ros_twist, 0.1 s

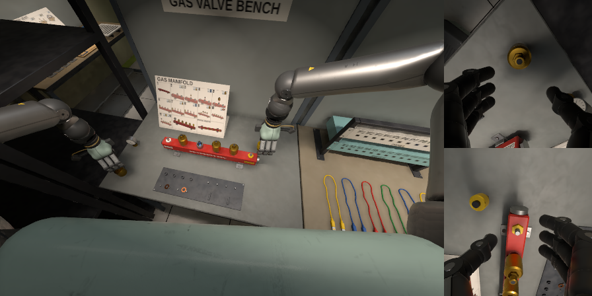R 517 -165 178, -1 1 -100, -100 -2 1, 56, tips 0 -37 145, 23 36 147, 0 36 147, -23 36 147. L 442 523 113, 0 -1 -100, 82 58 0, 68, tips 0 48 145, 23 -39 146, 0 -38 146, -23 -39 147. Base. Head 2 57. Camera 125 5 749, 54 2 -84, 4 -100 0

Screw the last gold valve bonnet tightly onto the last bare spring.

right_twist: {linear: {x: 0.000, y: 0.000, z: 0.000}, angular: {x: 0.00, y: 0.00, z: 0.00}}
right_gripper: {position: 0.056}
right_thumb: {thumb_x: 0.000, thumb_y: 0.000, thumb_z: 0.000}
right_index: {index_x: 0.000, index_y: 0.000, index_z: 0.000}
right_middle: {middle_x: 0.000, middle_y: 0.000, middle_z: 0.000}
right_ring: {ring_x: 0.000, ring_y: 0.000, ring_z: 0.000}
left_twist: {linear: {x: -0.028, y: 0.080, z: -0.080}, angular: {x: 0.00, y: 0.00, z: 0.00}}
left_gripper: {position: 0.060}
left_thumb: {thumb_x: 0.000, thumb_y: 0.027, thumb_z: -0.002}
left_index: {index_x: 0.000, index_y: 0.000, index_z: 0.000}
left_middle: {middle_x: 0.000, middle_y: 0.000, middle_z: 0.000}
left_ring: {ring_x: 0.000, ring_y: 0.000, ring_z: 0.000}
cmd_vel: {linear: {x: 0.000, y: 0.000}, angular: {z: 0.00}}
head: {pan: 0.00, tilt: 0.00}
